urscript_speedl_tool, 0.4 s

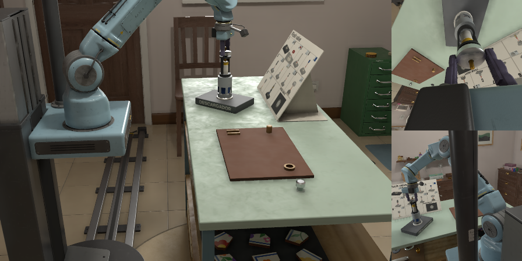R 103 389 1704, 0 100 0, 38 0 93, 47. Base. Camera 612, 0 39 92, 100 1 0

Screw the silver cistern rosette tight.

speedl(in_tool([0.020, 0.006, 0.000, 0.00, 0.00, 0.90]), a=5)
rq_move(98)
set_base([0.000, 0.000, 0.000])
